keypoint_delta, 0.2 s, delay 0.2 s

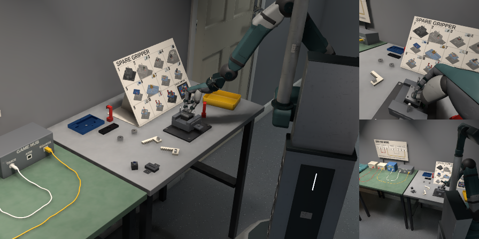R 91 926 1747, -29 88 -38, -76 3 65, 0, tips 15 39 124, 16 56 125, 7 45 63. Base. Camera 1017, 3 49 87, 100 -6 0

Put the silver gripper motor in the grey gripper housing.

R500503499498499498498499498t502511497i501490496m500500500 B500500500
